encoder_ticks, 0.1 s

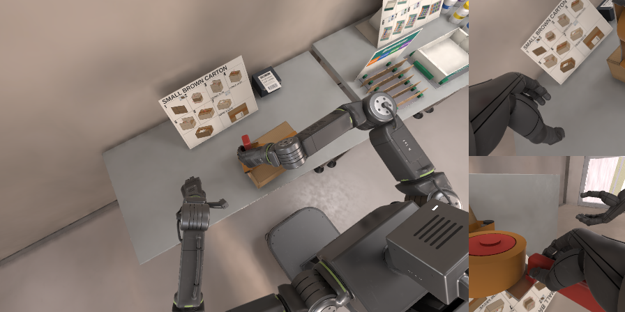R joints 102 10 -83 99 -114 70 162, 514 113 336, 72 -18 -67, -2 96 -29, 14, tips 22 27 104, 19 55 106, 3 50 105, -10 46 101, -23 47 91. L joints 136 76 -121 115 87 -65 30, 493 325 315, 0 0 -100, -98 17 0, 47, tips 12 -10 104, 18 -69 106, 4 -69 106, -10 -69 102, -23 -71 92. Torso joints 706. Base. Camera 293 252 1061, 31 -12 -95, -55 -83 -8
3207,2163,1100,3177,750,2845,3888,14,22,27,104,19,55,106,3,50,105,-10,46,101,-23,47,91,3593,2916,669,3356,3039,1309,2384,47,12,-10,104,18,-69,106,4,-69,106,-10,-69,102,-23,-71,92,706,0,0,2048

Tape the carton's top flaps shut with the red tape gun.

3213,2167,1103,3178,759,2849,3885,0,14,59,87,16,30,96,4,45,102,-10,43,100,-23,46,91,3593,2917,669,3356,3039,1309,2383,46,12,-10,105,18,-68,106,4,-69,106,-11,-69,102,-23,-71,92,706,0,0,2048
